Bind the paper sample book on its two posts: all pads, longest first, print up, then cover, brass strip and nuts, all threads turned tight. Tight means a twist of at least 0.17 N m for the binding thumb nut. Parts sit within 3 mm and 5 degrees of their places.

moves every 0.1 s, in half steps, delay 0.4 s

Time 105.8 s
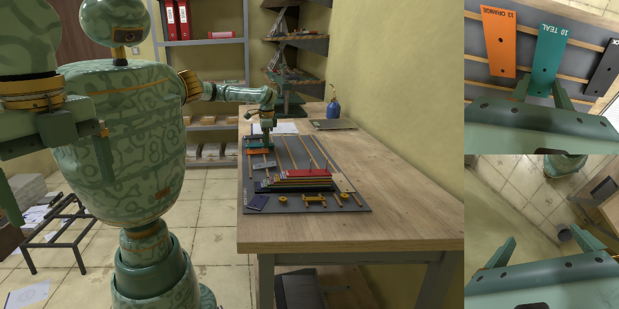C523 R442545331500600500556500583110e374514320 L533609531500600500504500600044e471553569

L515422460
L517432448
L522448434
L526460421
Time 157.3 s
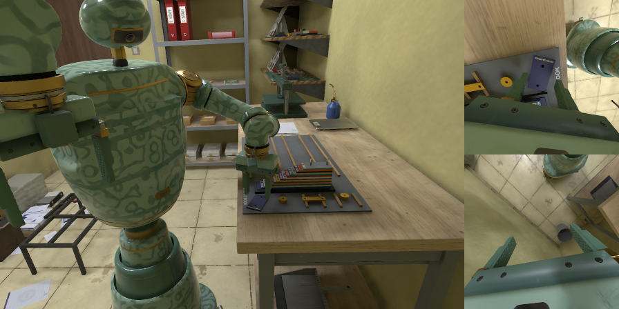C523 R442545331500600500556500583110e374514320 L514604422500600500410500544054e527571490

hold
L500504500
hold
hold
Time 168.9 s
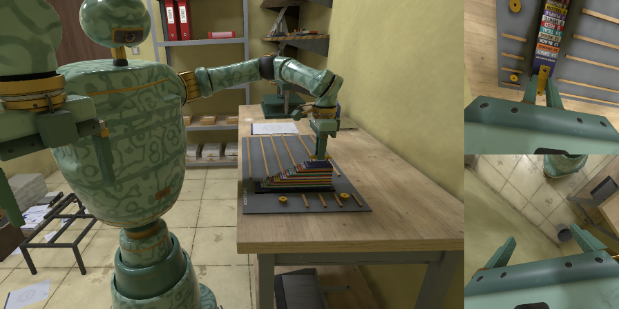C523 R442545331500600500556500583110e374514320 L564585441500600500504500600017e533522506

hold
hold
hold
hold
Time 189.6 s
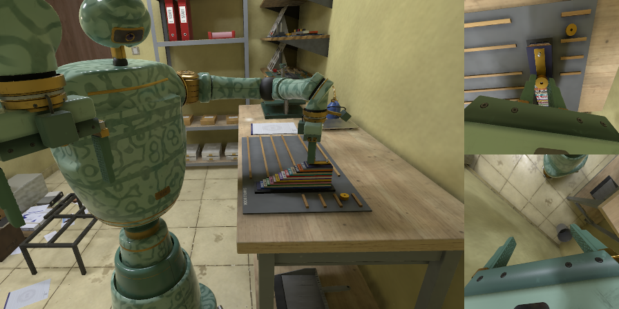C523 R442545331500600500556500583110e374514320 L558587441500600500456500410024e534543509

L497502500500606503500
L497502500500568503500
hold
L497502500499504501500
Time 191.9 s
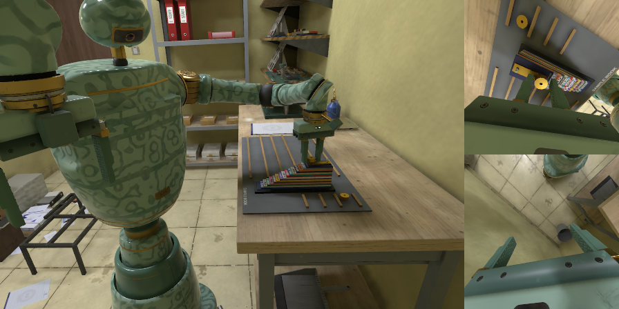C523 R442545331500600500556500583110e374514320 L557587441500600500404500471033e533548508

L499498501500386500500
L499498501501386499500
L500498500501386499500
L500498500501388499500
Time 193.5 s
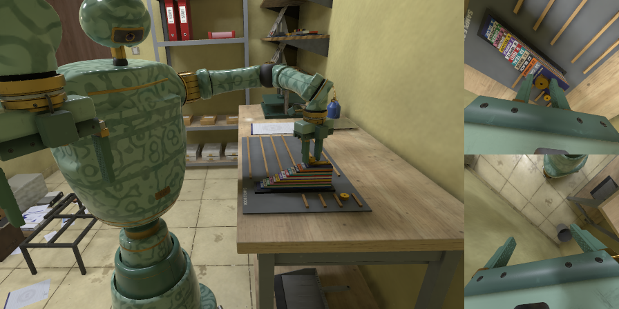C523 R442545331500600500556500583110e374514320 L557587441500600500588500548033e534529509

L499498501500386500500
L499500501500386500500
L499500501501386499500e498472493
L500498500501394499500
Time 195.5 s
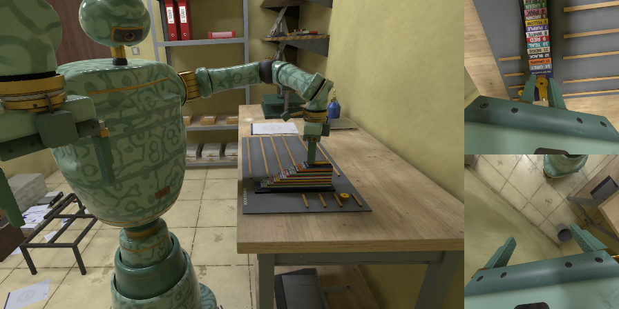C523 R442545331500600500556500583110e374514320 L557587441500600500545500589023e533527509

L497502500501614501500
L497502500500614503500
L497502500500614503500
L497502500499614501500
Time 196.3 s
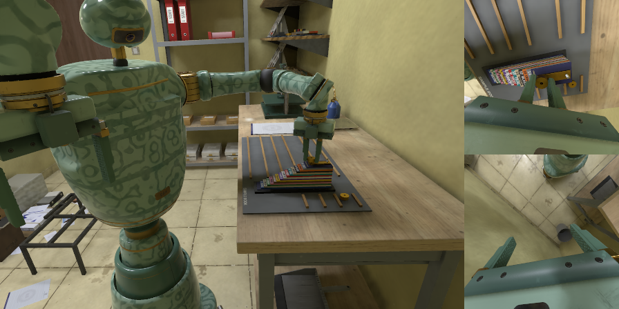C523 R442545331500600500556500583110e374514320 L558587441500600500584500446024e534535509

L497502500499614501500
L497502500499614501500
L497502500499614501500
L497502500500614503500
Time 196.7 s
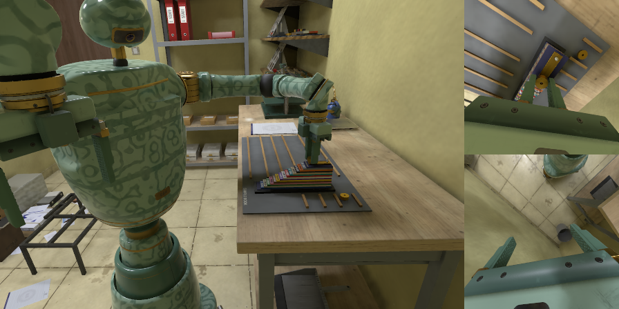C523 R442545331500600500556500583110e374514320 L558587441500600500516500401023e534540509

L497502500500616503500
L497502500499616501500
L497502500499614501500
L497502500500606503500
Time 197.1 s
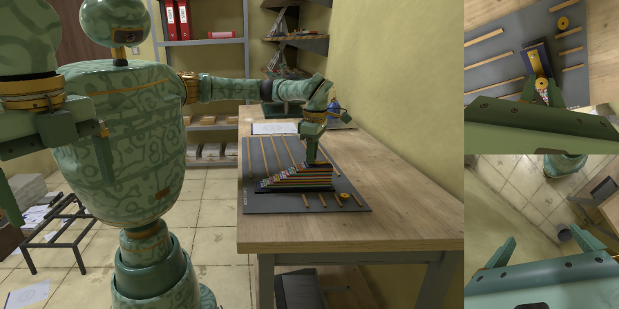C523 R442545331500600500556500583110e374514320 L558587441501600500438501422023e533544508

L497502500500568503500
hold
hold
hold
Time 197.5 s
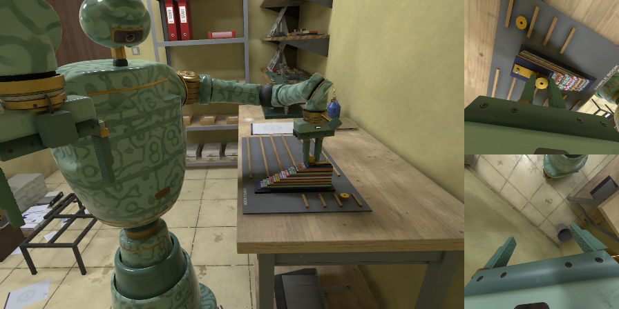C523 R442545331500600500556500583110e374514320 L558587441501600500400501495023e533550507

L497502500499454501510
L497502500500408500500
L499500501500386500500
L500498500500384500500
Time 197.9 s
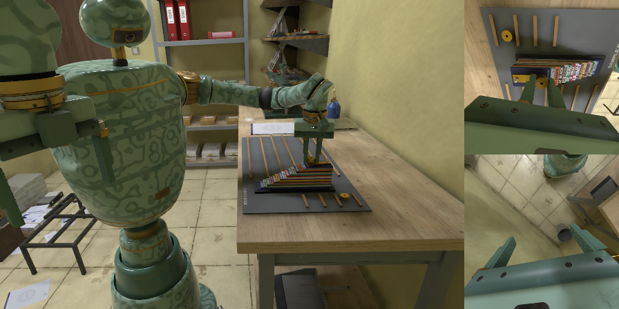C523 R442545331500600500556500583110e374514320 L558587441501600500403501524023e533552506

L500498500501386499500
L499498501501386499500
L499498501500386500500
L499498501500386500500
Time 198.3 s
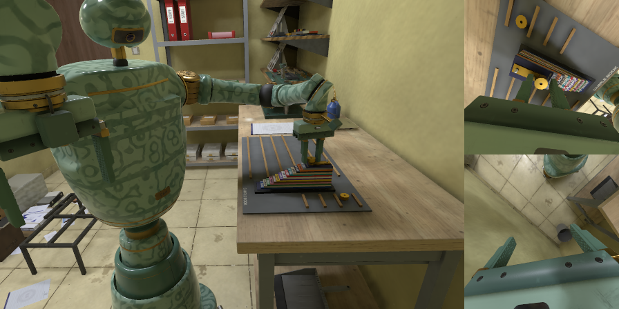C523 R442545331500600500556500583110e374514320 L557587441500600500404500472033e533548508

L500498500501386499500
L500498500501386499500
L500498500501386499500
L499498501501388499500
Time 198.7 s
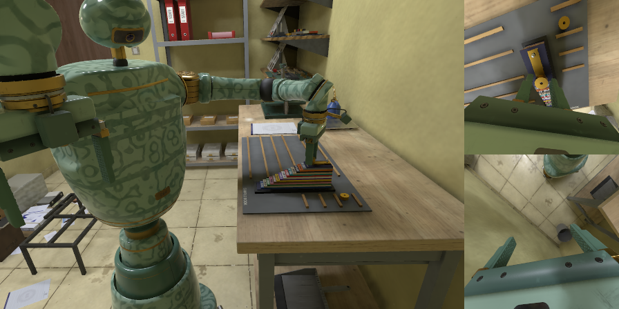C523 R442545331500600500556500583110e374514320 L557587441500600500457500410033e534543509

L499498501501388499500
L500500500499386499500
L500500500499386499500
L499498501501386499500
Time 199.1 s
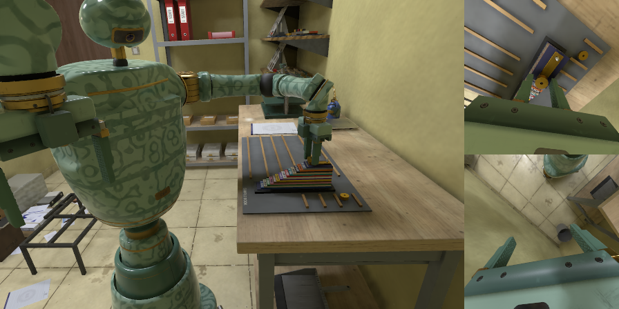C523 R442545331500600500556500583110e374514320 L557587441500600500538500408033e534538509

L499498501501386499500
L500498500500386500500
L500498500500386500500
L500498500500386500500
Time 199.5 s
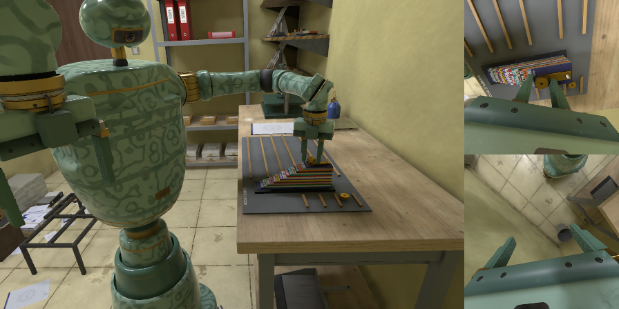C523 R442545331500600500556500583110e374514320 L557587441500600499594500466033e534534510

L500500500500386500500
L499500501501386499500
L499498501501388499500
L500498500500388497500
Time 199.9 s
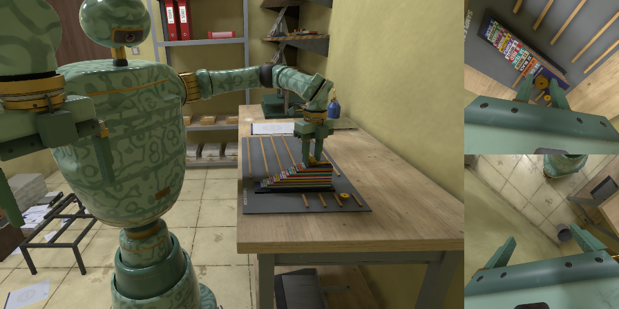C523 R442545331500600500556500583110e374514320 L558587441500600500588500548033e534529509

L500498500499386499500e497470494
L499498501500386500500
L499498501500386500500
L499500501501394499500
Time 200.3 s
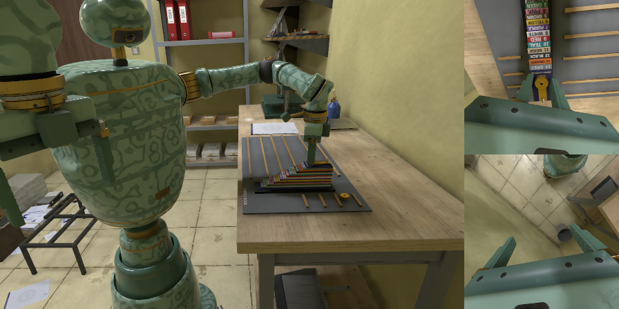C523 R442545331500600500556500583110e374514320 L557587441500600500524500597033e533525509

L500498500500432497500
hold
L499498501500496500500
hold
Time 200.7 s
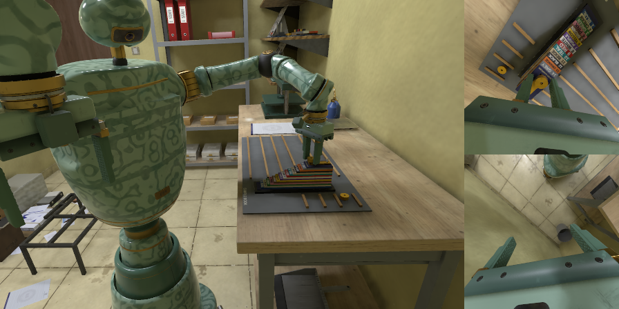C523 R442545331500600500556500583110e374514320 L557587441500600500444500583033e533519508

L500500500
L500500500500508500479
L500500500500548500500
L499500501499590501500
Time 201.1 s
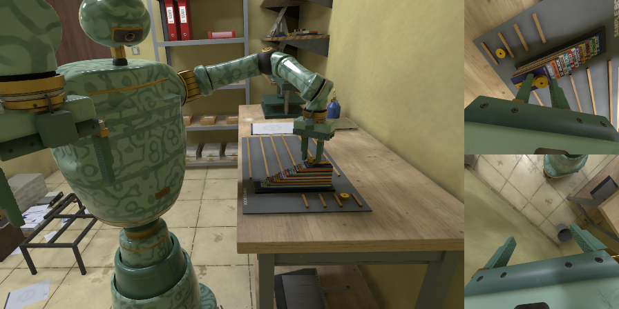C523 R442545331500600500556500583110e374514320 L557587441500600500422500562033e532518507

L499500501499610501500
L499500501499614501500
L499500501501614501500
L499500501501614501500
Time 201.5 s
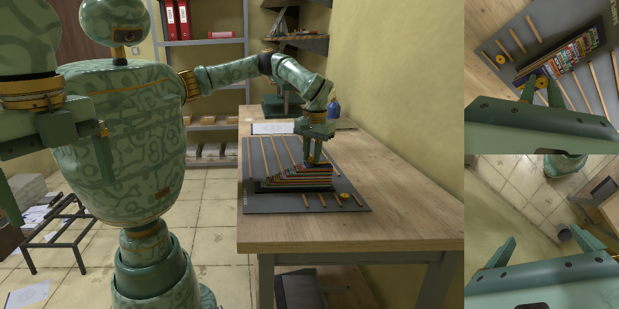C523 R442545331500600500556500583110e374514320 L558587441500600500438500578023e532518507

L499500501500614503500
L499500501500614503500
L499500501499614501500
L497500500499614501500
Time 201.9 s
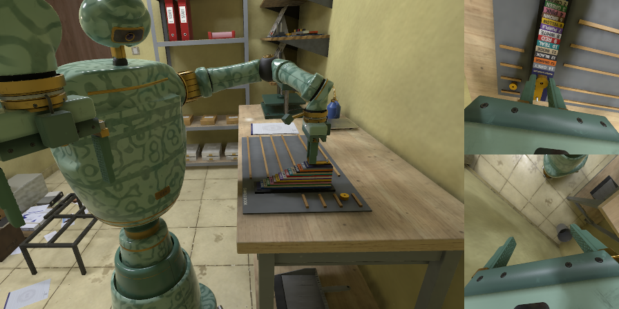C523 R442545331500600500556500583110e374514320 L558587441500600500516500599023e533524509

L497500500499614501500
L497500500500614503500
L499500501500614503500
L499500501499614501500
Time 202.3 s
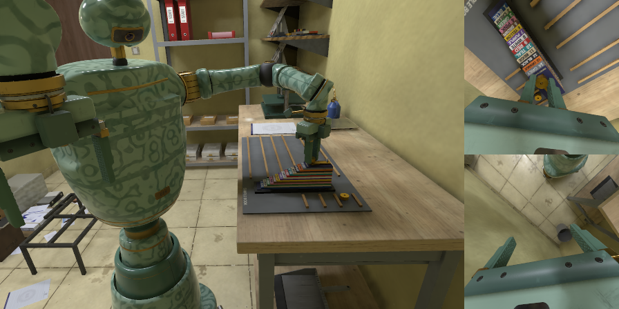C523 R442545331500600500556500583110e374514320 L558587441500600500584500554023e533529509

L499500501499614501500
L497500500499614501500e500514500
L497502500500614503500
L497502500500614503500
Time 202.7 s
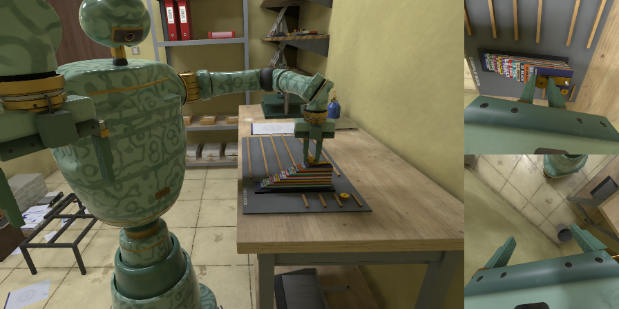C523 R442545331500600500556500583110e374514320 L558587441500600500596500474023e534533509

L499502501499614501500
L499502501499614501500
L497502500499614501500
L497502500499614501500
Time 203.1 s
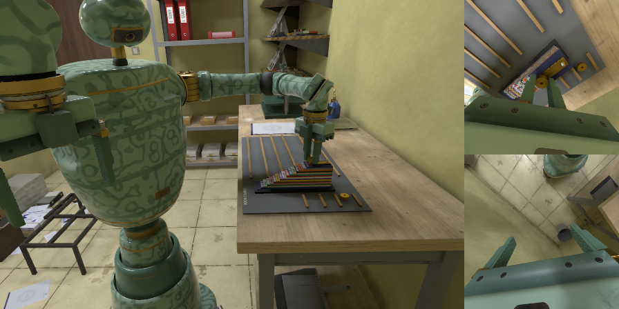C523 R442545331500600500556500583110e374514320 L558587441500600500545500411023e534537509

L497502500499614501500
L497502500499614501500
L497502500499614501500
L497502500500614503500
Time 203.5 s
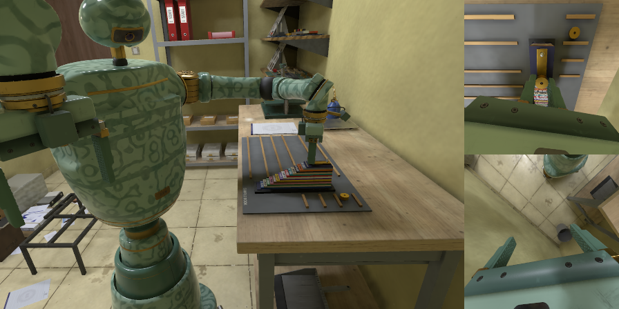C523 R442545331500600500556500583110e374514320 L558587441500600500464500407023e534542509

L497502500500614503500
L497502500500608503500
L497502500499568501500
L497502500499526501500
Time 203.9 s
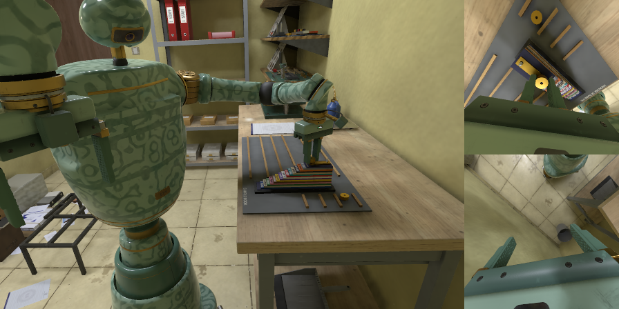C523 R442545331500600500556500583110e374514320 L558587441501600500407501464023e533547508

hold
hold
L500500500500500500500
hold
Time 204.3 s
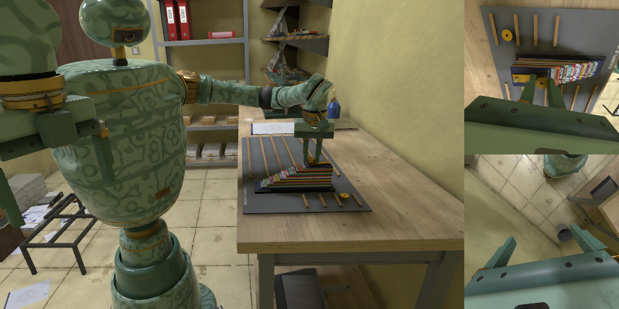C523 R442545331500600500556500583110e374514320 L558587441501600500403501525023e533551507

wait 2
L497500500500454500510
L497502500500408500500
L497502500500390500500
L500498500500390500500
L500498500500390500500
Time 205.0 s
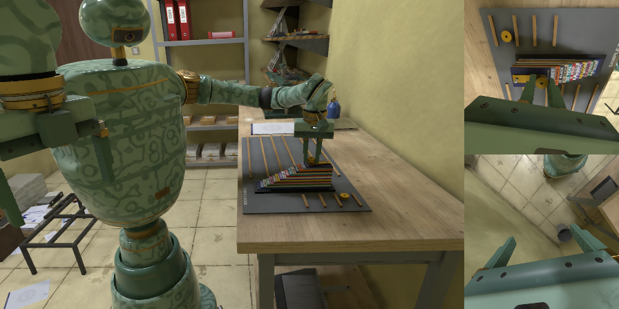C523 R442545331500600500556500583110e374514320 L558587441501600500403501523023e532551507

L499498501501388499500
L499498501501388499500
L500498500501390499500
L500498500500390500500
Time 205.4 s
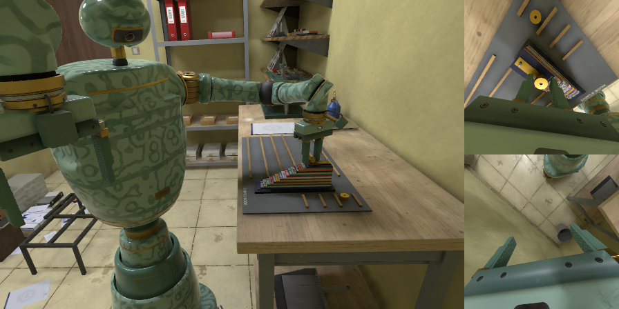C523 R442545331500600500556500583110e374514320 L557587441500600500416500446033e533547508

L499498501500390497500
L499498501501390499500
L500498500500390500500
L500498500500390500500
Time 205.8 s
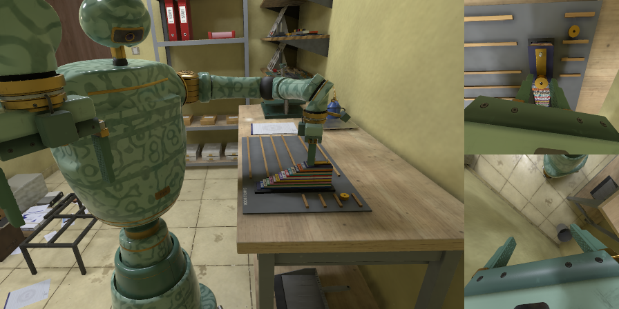C523 R442545331500600500556500583110e374514320 L558587441500600501481501402033e534542509

L500500500501390499500
L499498501501390499500
L499498501501390499500
L500498500501390499500
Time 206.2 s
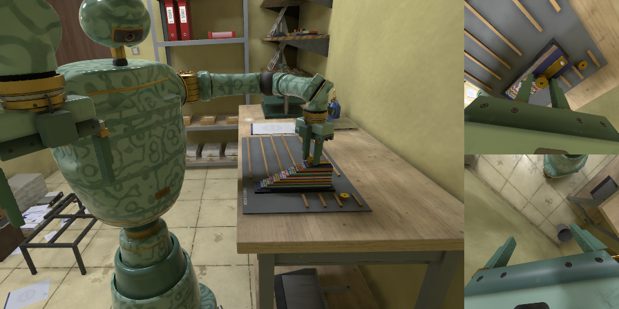C523 R442545331500600500556500583110e374514320 L558587441500600500558500419033e534537509

L500500500500390500500
L500498500499390499500
L499498501501390499500
L499498501501390499500
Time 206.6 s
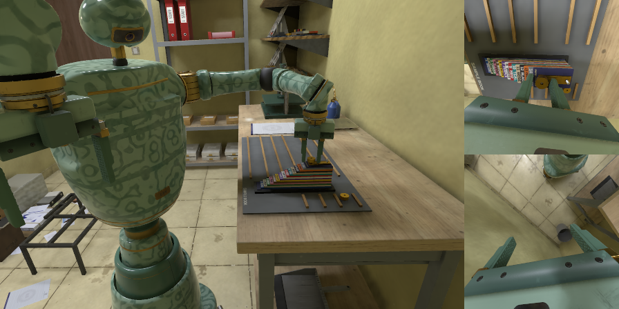C523 R442545331500600500556500583110e374514320 L557587441500600500599500486033e534533509

L500498500500390500500
L500500500499390499500
L499500501501390499500
L499498501501390499500
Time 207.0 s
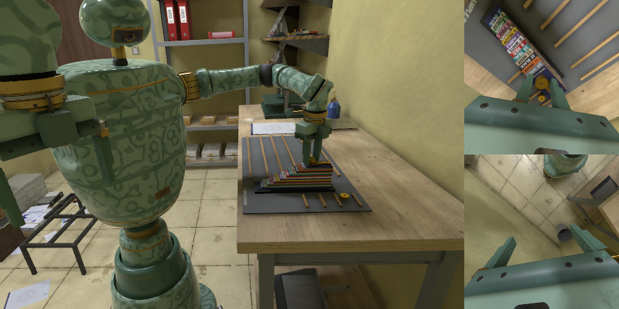C523 R442545331500600500556500583110e374514320 L557587441500600500578500562033e534529509

L500498500499390499500
L500498500499390499500
L499498501500396500500e498474493
L499498501500434500500
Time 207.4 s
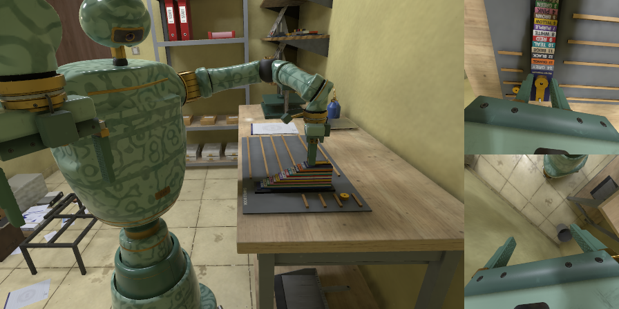C523 R442545331500600500556500583110e374514320 L557587441500600500509500600033e533525509

L500498500500476500500
L500500500
hold
L499500501500508500479
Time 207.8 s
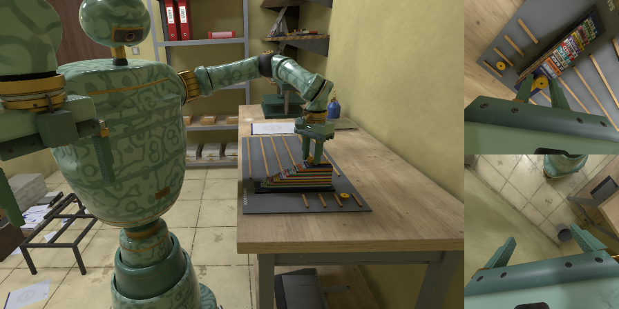C523 R442545331500600500556500583110e374514320 L558587441500600500438500578033e533520508

L499498501500546500500
L499498501500590500500
L499500499500610500500
L499500499499614501500
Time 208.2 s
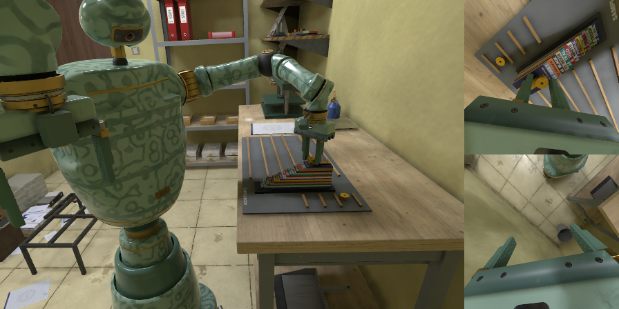C523 R442545331500600500556500583110e374514320 L558587441500600500435500576033e532519508

L497500500499614501500
L499500501499614501500
L499500501500614503500
L499500501501614501500
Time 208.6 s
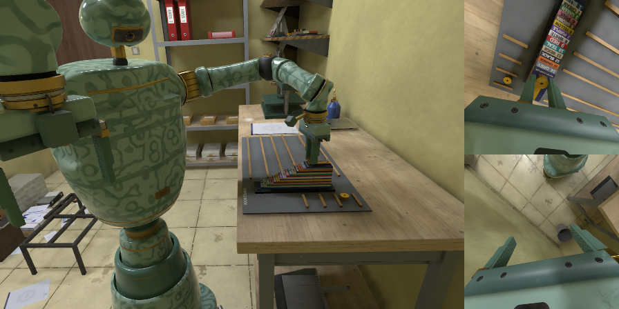C523 R442545331500600500556500583110e374514320 L558587441500600500493500600024e533523508

L499500501500614500500
L499500501499614501500
L499500501499614501500
L499500501499610501500
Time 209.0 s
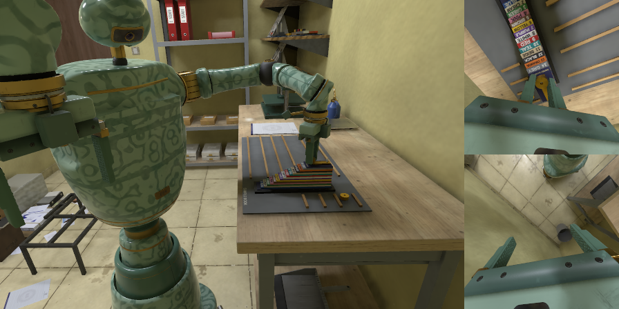C523 R442545331500600500556500583110e374514320 L558587441500600500569500572024e533528509

L499500501501592501500e500508500
L499500501501570501500
L499500501501558501500
L499500501499556501500
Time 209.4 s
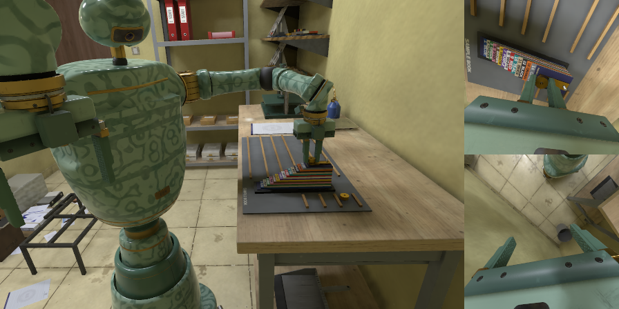C523 R442545331500600500556500583110e374514320 L558587441500600500600500497024e534532510

L499500501499558501500
L499500501500558500500
L499500501500556500500
L499500501501554501500
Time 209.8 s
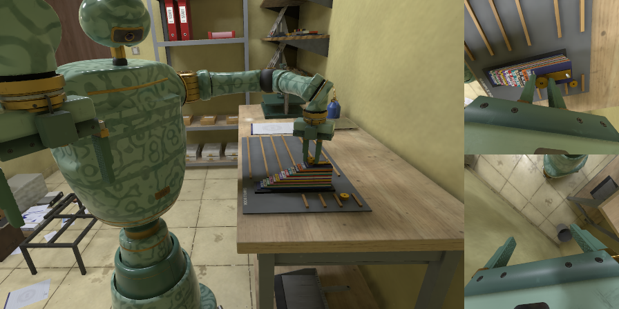C523 R442545331500600500556500583110e374514320 L557587441500600500585500448024e534534509

L499500501501542501500
L500500500500528500500
L500500500500520500500
L499500501500520500500
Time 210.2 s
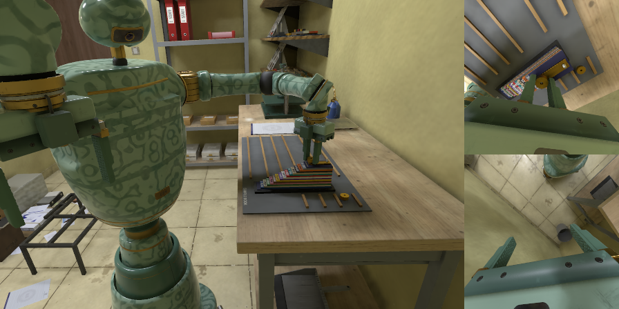C523 R442545331500600500556500583110e374514320 L557587441500600500557500418024e534537509

L499500501499520501500
L499500501499520501500
L499500501500518500500
L499500501500518500500
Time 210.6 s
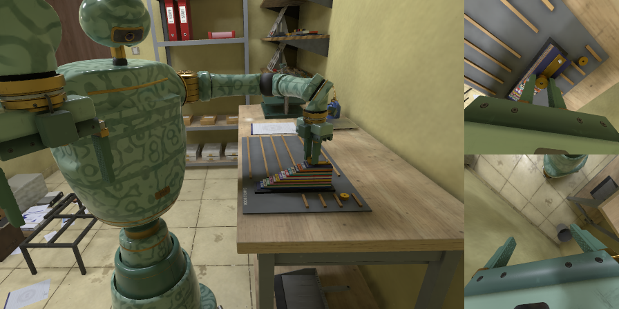C523 R442545331500600500556500583110e374514320 L558587441500600500539500408024e534538509

L499500501501520501500
L500500500501520501500
L500500500500520500500
L500500500500522500500
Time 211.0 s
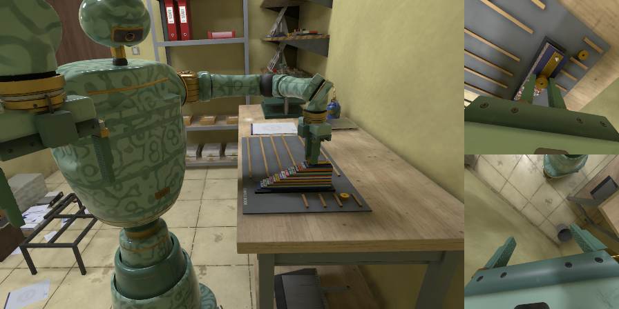C523 R442545331500600500556500583110e374514320 L558587441500600500525500403024e534539509

L499500501500534500500
L497500500500546500500
L497500500500542500500
L499500501500530500500
